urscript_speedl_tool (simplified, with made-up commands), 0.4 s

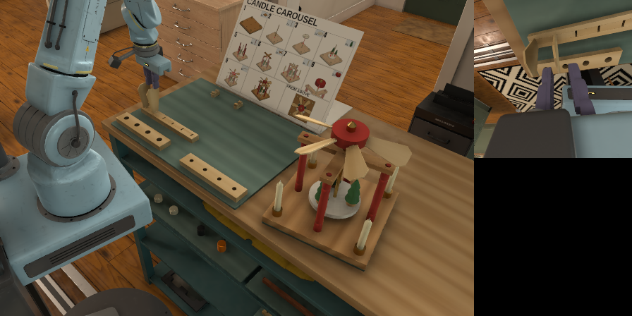R -239 578 1004, -3 100 2, 74 3 -67, 19. Base. Camera 710, 1 65 76, 100 -1 0

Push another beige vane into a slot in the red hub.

speedl(in_tool([0.001, 0.003, 0.091, 0.01, 0.02, 0.00]), a=5)
rq_move(188)
set_base([0.000, 0.000, 0.000])
